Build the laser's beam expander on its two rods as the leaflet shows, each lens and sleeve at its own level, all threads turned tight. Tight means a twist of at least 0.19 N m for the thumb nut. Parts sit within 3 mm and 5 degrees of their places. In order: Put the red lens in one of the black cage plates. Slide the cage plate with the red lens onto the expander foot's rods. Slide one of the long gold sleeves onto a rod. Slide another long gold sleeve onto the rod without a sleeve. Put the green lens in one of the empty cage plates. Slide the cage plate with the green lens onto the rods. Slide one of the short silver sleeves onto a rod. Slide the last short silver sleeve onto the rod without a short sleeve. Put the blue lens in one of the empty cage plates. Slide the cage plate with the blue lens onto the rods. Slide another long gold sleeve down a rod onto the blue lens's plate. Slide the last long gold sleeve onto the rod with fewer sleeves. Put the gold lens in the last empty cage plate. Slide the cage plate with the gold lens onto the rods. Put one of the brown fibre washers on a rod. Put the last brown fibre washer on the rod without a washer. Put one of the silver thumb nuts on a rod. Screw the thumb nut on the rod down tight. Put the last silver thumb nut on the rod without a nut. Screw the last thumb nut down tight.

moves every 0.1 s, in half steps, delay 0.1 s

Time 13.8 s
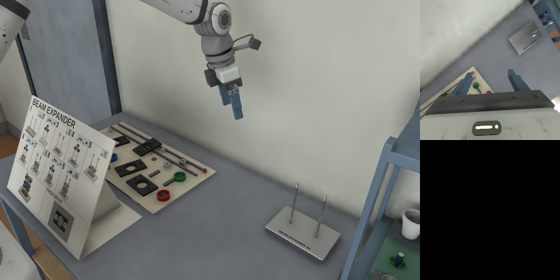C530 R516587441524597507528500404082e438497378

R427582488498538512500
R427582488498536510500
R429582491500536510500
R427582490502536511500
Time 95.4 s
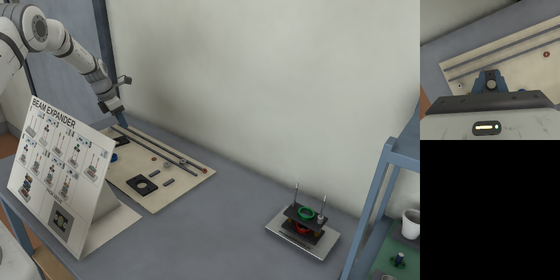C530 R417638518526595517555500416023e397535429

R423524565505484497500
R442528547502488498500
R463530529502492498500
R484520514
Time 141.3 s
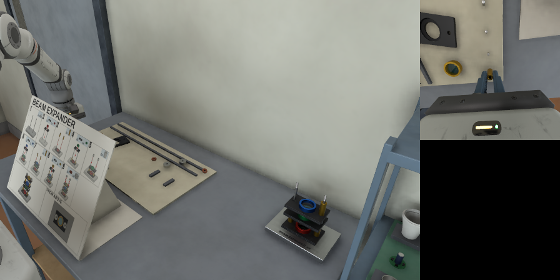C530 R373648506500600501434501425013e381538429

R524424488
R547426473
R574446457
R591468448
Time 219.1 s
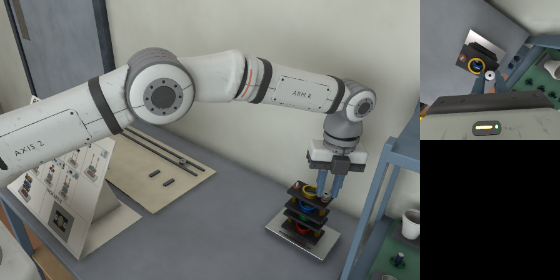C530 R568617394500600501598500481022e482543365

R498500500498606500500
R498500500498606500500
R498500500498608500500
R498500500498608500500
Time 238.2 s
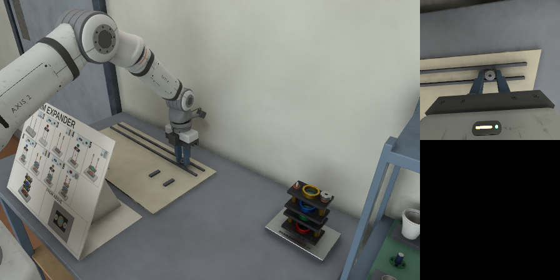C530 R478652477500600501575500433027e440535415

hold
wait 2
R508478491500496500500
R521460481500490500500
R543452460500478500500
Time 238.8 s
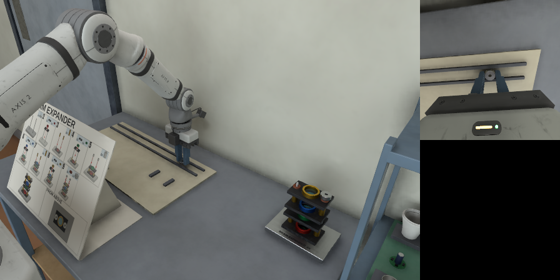C530 R478652477500600501575500434024e440534414

R562456443500468500500
R572458432500462500500
R574458431500462500500
R574458433498462500500
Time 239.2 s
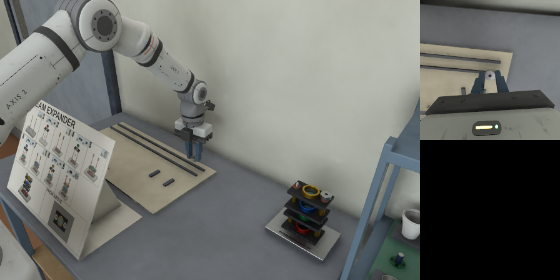C530 R490641466500600501588500452024e445526406

R574458433498462500500
R574458433500460500500
R574458433500460500500
R574458433500462500500
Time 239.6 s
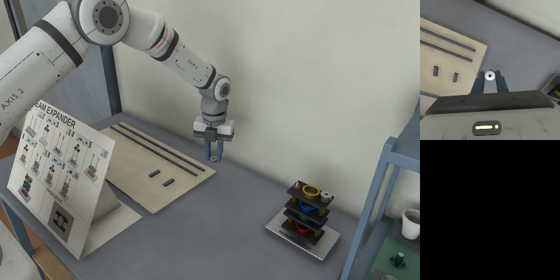C530 R504633453500600501597500475024e452522396

R574458433500462500500
R572458432500462500500
R574458433498462500500
R574460433498462500500
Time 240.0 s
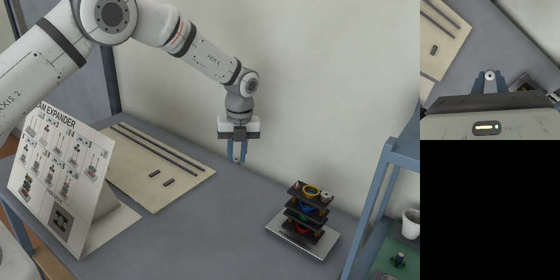C530 R522623437500600501600500507024e458519387

R574460433500460500500
R574458433500460500500
R574458433500462500500
R572460432500462500500
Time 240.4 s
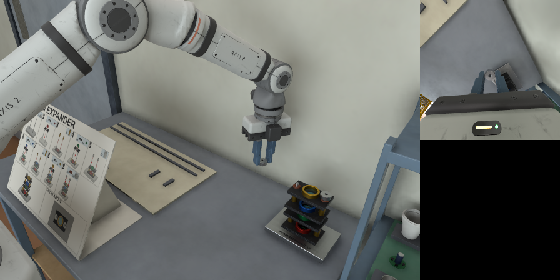C530 R536615424500600500595500532024e464520378

R569462436500464498500
R557466446500470498500
R543476460500478500500
R524488479500488500500
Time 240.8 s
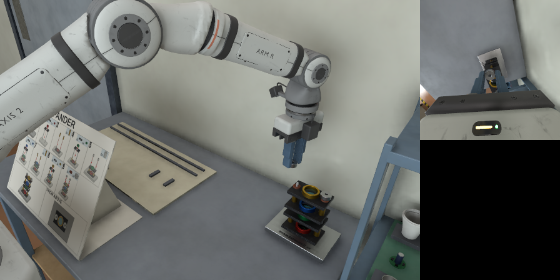C530 R552606409500600500581500558024e470524372

hold
hold
hold
hold
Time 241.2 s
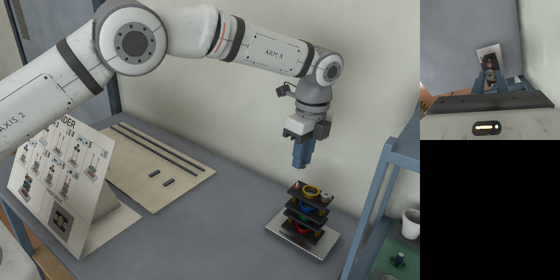C530 R555605406500600500578500562024e472525370

hold
hold
R500516500
R500534498
R498546498
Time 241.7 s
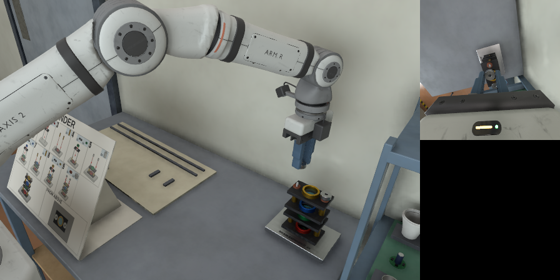C530 R555606406500600500578500562024e472526370

R498542500
R498532500
R500522500
R500516500
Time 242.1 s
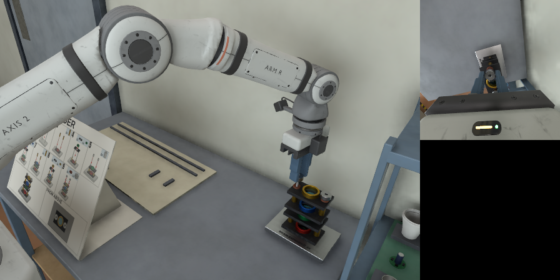C530 R555615406500600500578500562024e473529371

R500512500
R500506500
hold
hold
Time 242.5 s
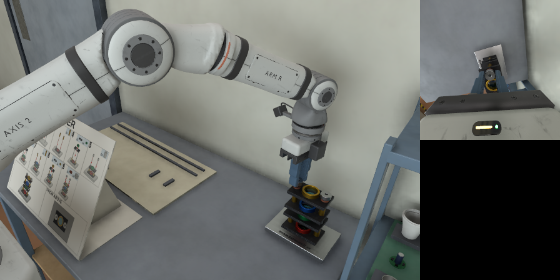C530 R555617406500600500578500562024e474530371

R500500500500544500500
R500500500500588500500
R500500500498606500500
R500500500498608500500
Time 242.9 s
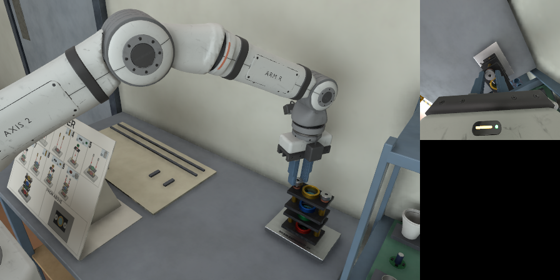C530 R555617406500600501594500535024e474530371

R500500500498608500500
R500500500500608500500
R500500500498608498500
R500500500498608498500
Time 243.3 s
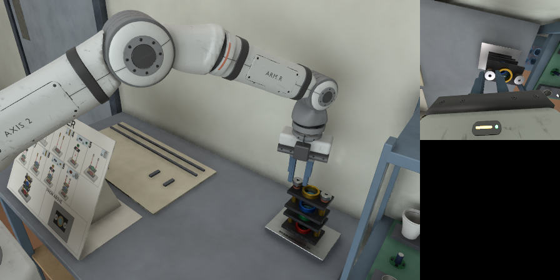C530 R555617406500600500586500449024e474530371

R500500500498608500500
R500500500500608500500
R500500500498608500500
R500500500498610500500
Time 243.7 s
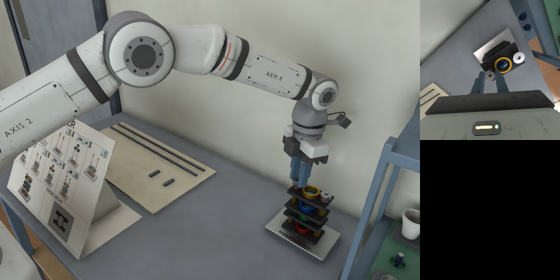C530 R555618406500600500524500403024e474530371

R500500500498610498500
R500500500498608498500
R500500502498608500500
R500500502500608500500
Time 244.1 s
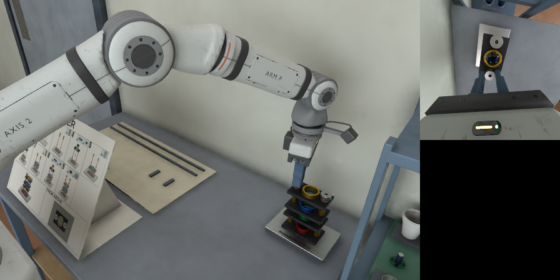C530 R555618406500600500447500415024e474530371

R500500502500608500500
R500500502498608500500
R500500502498608500500
R500500500500608500500
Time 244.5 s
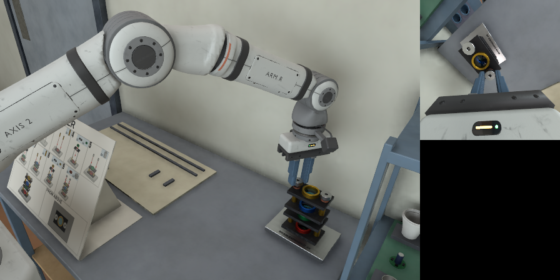C530 R555618406500600500402499479024e474530371

R500500500500608500500
R500500500498610500500
R500500500498610500500
R500500500498600498500
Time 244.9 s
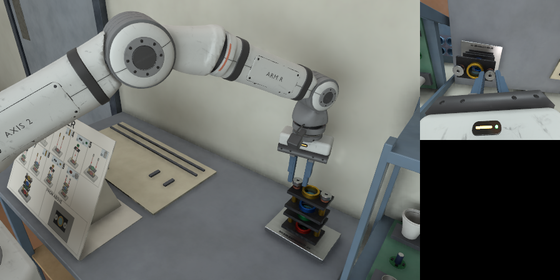C530 R555618406499600500417499556024e474530371

R500500500500564498500
hold
hold
R500500500500500500500
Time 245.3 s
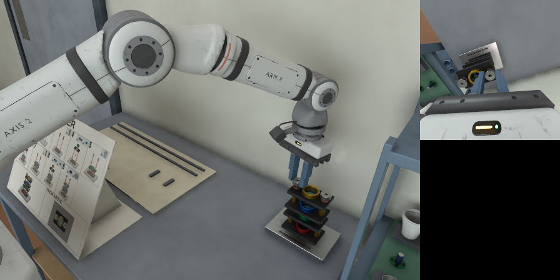C530 R555618406500600501444499583024e474530371

hold
R500500500500500500510
R500500500500500500507
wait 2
R500500500500492500500
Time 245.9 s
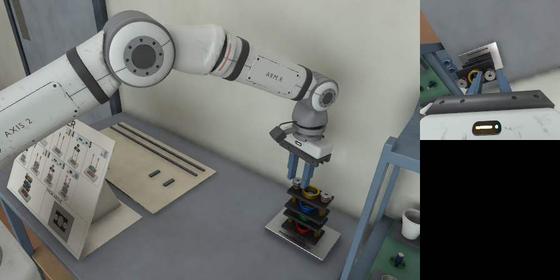C530 R555618406499600501444499583032e474530371

R500500500500456500500
R500500500500418500500
R500498500500398500500
R500500500502394500500
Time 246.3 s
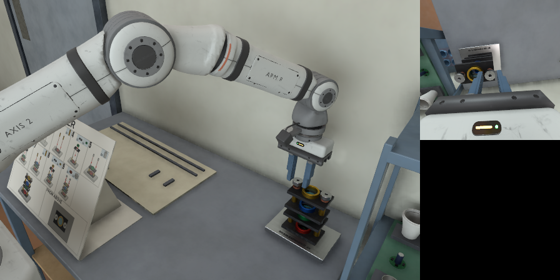C530 R555618406500600500421499562031e474530371

R500500500502394500500
R500500498500394500500
R498498500500392500500
R498500500502392502500
